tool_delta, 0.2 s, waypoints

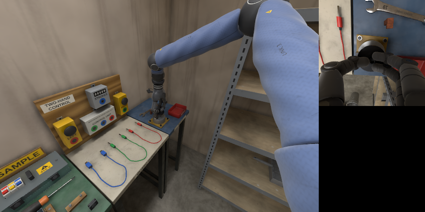R -5 493 727, 2 100 3, 53 -4 85, 5, tips 0 -17 158, 15 10 161, -15 11 160. Base. Head -13 31. Camera 583, 0 53 85, 100 0 0

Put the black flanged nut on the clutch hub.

R499500503500500500495t500516491i500484488m500485490 B500500500 E501499
